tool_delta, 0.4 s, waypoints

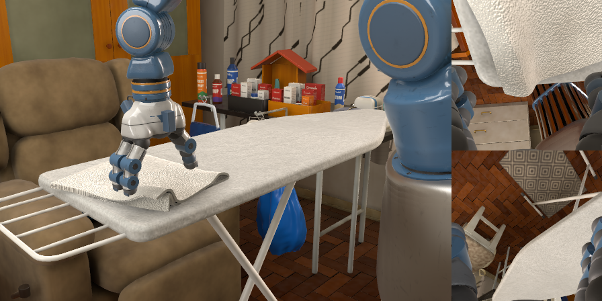R 398 87 934, 0 100 0, -100 0 0, 115, tips 0 -72 116, 15 70 117, -15 70 117. L -112 231 699, 3 100 3, 71 -4 71, 110, tips 0 67 116, 15 -65 117, -15 -65 117. Camera 1179, 0 28 96, 100 1 0

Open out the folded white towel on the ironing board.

R500500500 L541538467504500552501i500500500m500499500
